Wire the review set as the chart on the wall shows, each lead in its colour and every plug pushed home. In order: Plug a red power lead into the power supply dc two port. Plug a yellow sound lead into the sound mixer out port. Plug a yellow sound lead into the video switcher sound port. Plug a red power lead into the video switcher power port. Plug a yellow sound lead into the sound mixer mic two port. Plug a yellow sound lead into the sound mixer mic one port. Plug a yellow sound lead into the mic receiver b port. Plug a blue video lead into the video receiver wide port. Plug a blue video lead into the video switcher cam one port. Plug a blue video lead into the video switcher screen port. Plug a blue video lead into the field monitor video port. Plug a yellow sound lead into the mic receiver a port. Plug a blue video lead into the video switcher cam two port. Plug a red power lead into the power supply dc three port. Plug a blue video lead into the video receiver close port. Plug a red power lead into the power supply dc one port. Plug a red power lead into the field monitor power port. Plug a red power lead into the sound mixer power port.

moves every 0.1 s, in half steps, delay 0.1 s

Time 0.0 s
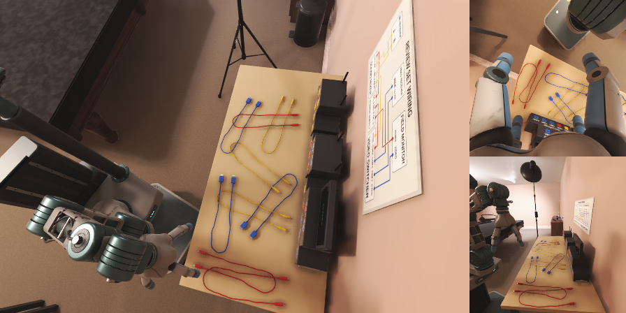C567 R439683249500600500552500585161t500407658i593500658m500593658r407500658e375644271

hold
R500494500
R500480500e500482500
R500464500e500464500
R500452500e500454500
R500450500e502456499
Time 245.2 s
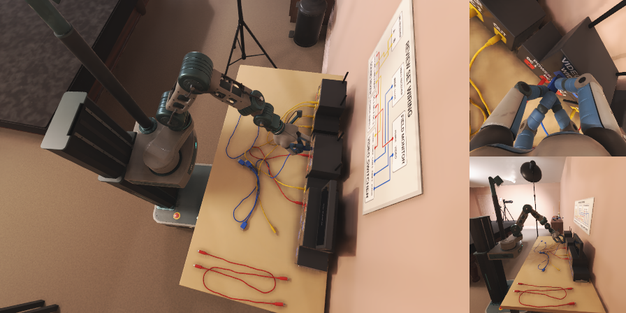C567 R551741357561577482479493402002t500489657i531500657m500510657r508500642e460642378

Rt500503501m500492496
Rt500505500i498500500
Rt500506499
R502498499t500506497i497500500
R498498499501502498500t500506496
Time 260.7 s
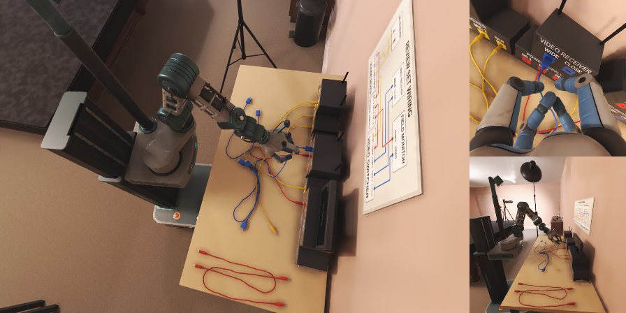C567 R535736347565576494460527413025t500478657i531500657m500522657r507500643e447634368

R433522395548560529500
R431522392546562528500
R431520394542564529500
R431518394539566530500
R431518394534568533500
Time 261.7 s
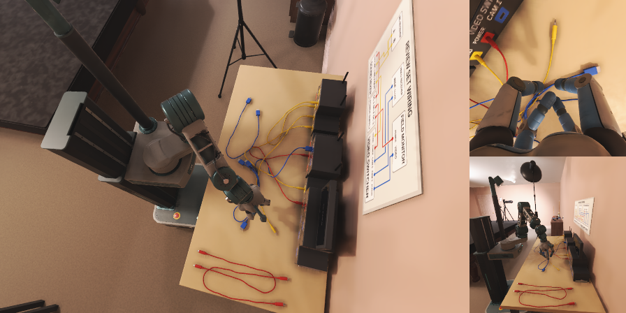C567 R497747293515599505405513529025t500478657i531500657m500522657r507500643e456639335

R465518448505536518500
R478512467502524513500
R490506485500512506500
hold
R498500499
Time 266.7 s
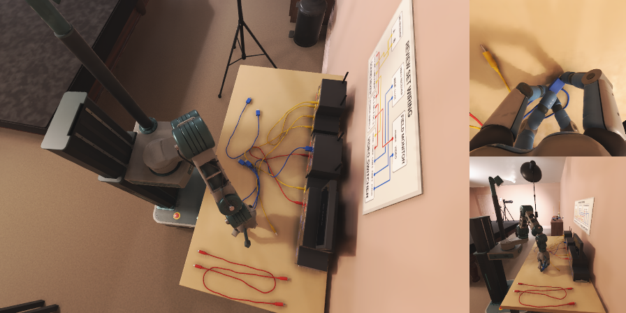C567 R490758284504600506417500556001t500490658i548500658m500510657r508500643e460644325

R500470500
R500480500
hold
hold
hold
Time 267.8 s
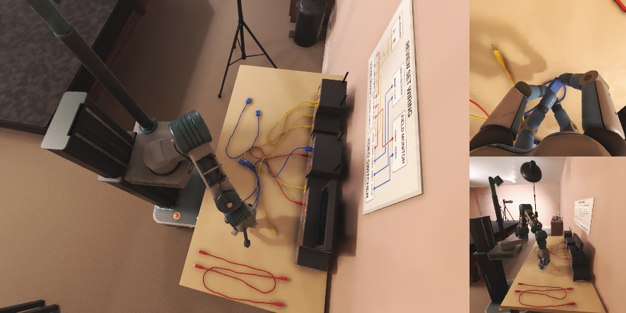C567 R490754284504600507417500556002t500489657i541500659m500510657r508500643e459642327

hold
hold
hold
Rt500501500i494500499m500494496
Rm500492495
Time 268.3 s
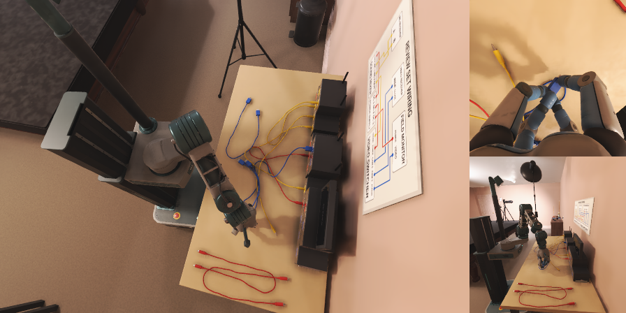C567 R490754284504600507417500556001t500490658i538500658m500510657r508500643e459642327

Rt500502500i495500500
Rt500503499i495500500
Rt500504498
Rt500505498i495500500
hold
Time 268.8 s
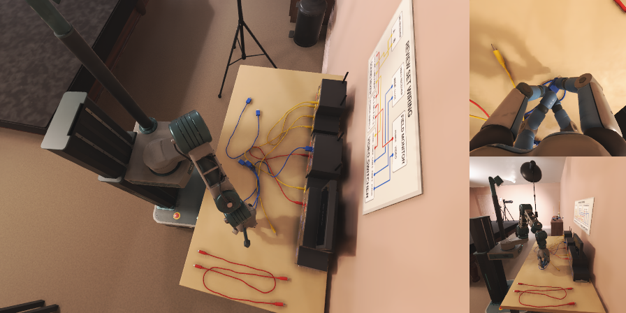C567 R490754284504600507417500556001t500490658i532500658m500510657r509500642e459642327

hold
hold
R504496499499492498500
R510492501497482495500
R520486504495470490500
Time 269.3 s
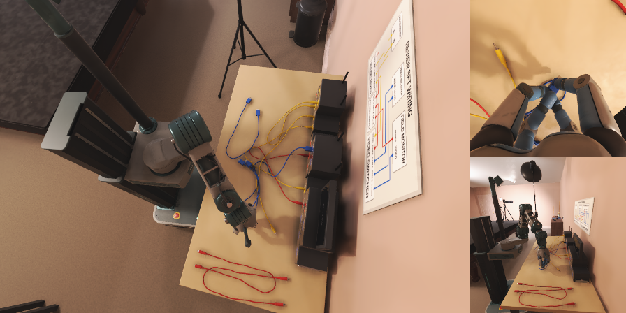C567 R491753284506600506414502551000t500490658i531500658m500510657r509500642e459642328

R528482504490458485500
R536478504487446480500
R540478505483436478500
R542482506481434478500
R542486506479434479500e491502518
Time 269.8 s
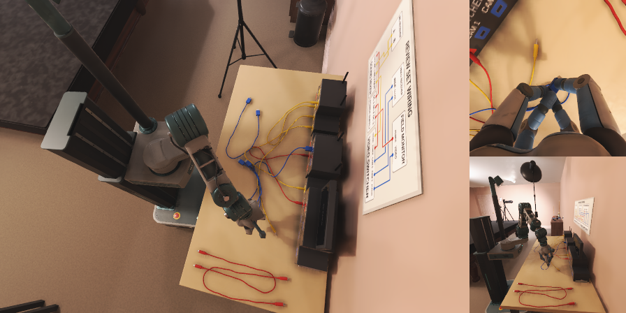C567 R501748285521598500402521502000t500490658i530500658m500510657r509500642e457639332

R543492504475436478500
R542496506473436480500
R542500506470438481500
R542504506468438482500
R542508506465438484500
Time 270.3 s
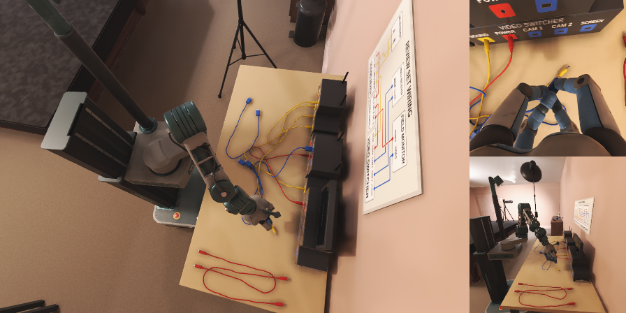C567 R512747286540592493423529443000t500490658i530500658m500510657r509500642e456640334

R542514506463440483500
R542520506461444484500
R542522506460446486500
R541528504464452489500
R541534502469462491500
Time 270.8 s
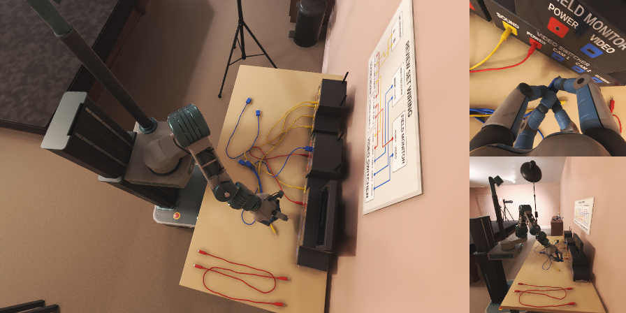C567 R524752287555582488465510407000t500490658i530500658m500510657r509500642e458645331

R536536498479476494500
R530534498487486494500
R520528495
R513520498498498499500
R506510500
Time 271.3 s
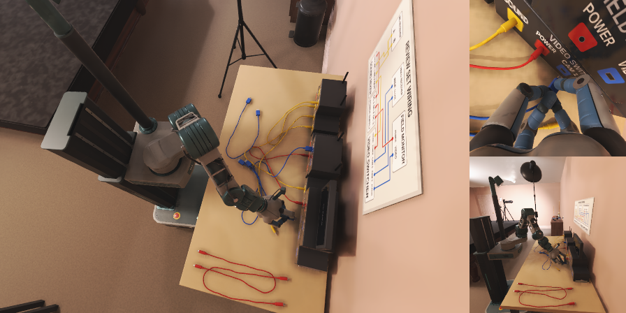C567 R531760287560579486478500402000t500490658i530500658m500510656r509500642e463651326

hold
hold
hold
R500500500
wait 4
R506498500498496499500
R511498499498492499500
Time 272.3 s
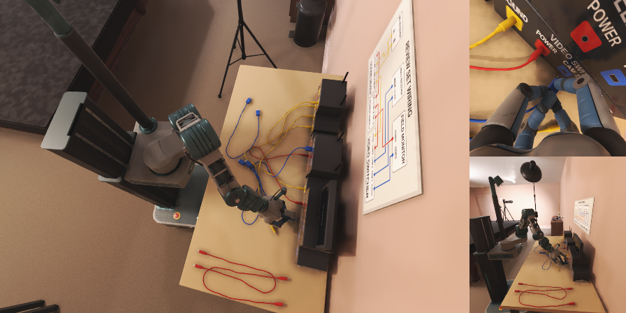C567 R532760287560579487479499402000t500490658i530500658m500510656r509500642e464652326

R513498498498492499500
R511498497500494500500e502508501
R507498498
hold
hold
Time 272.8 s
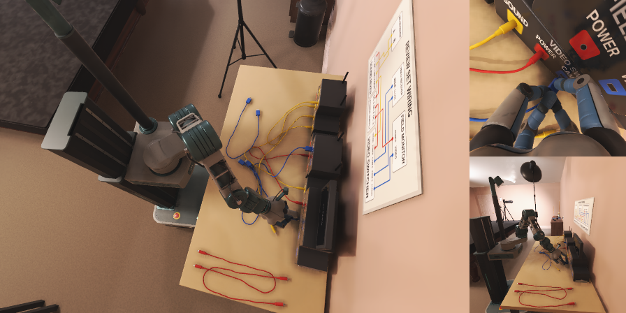C567 R534760286560579489483499401000t500490658i530500658m500510656r509500642e464653326

hold
R504498499
R506498500
R507500498498498499500
R507500498
hold
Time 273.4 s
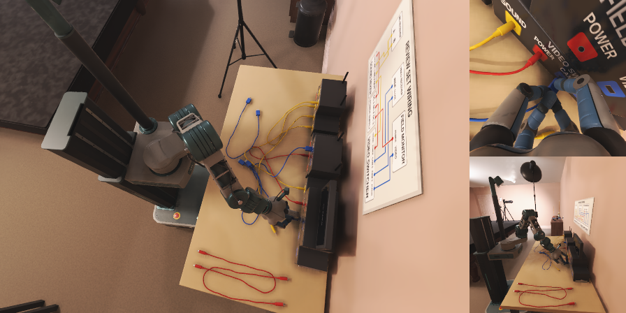C567 R535760286561579489484498401000t500490658i530500658m500510656r509500642e465654326

R504502499
Rt500500499i502500499m500494497
R504502499t500500498i504500499m500493497
Rt500500498
R506500500i502500499m500493496
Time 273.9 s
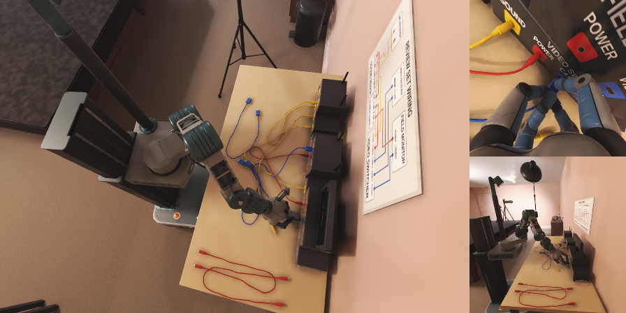C567 R536760286561579489484498401001t500489657i532500657m500509656r509500642e465654325

R508500502t500503498i499500500m500492495
R506500502t500505499
R506500502501500498500
hold
Rt500501500i498500500m500495498
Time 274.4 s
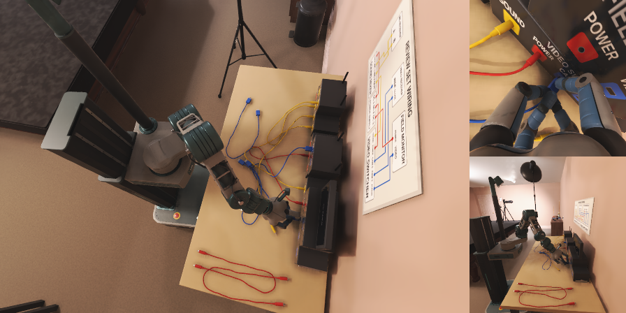C567 R536760286561579489483499401000t500490658i532500657m500509656r509500642e465654325

R504498501499500496500m500492497
R504498501498500491500t500502499m500490496
R504500501496498484500t500503499m500489495
R504500501496498478500t500504498m500488494
R504498501497500480500t500506498m500486492
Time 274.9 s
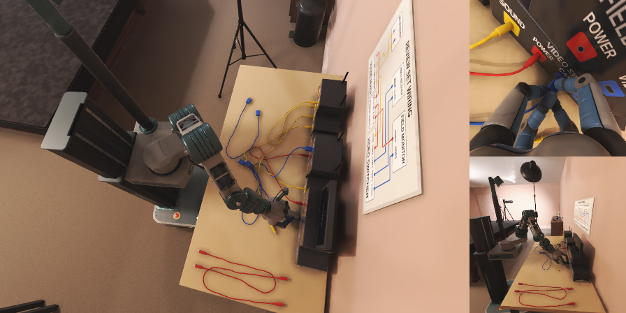C567 R536760286567574488484498401000t500489658i530500657m500508656r509500642e463656323

R504498501500500487500
hold
Rt500501498m500497497
R505498497m500495496
Rt500502497
